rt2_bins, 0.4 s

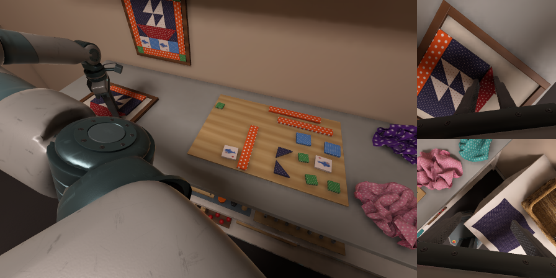R 452 -364 274, 0 0 -100, -32 -95 0, 128. L 150 803 36, 0 0 -100, -31 -95 0, 38. Base. Head 52 50. Camera 99 62 582, 39 51 -77, 79 -61 0

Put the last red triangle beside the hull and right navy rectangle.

0 128 128 128 128 128 128 0 129 130 125 128 128 128 195 128 128 128 128 128
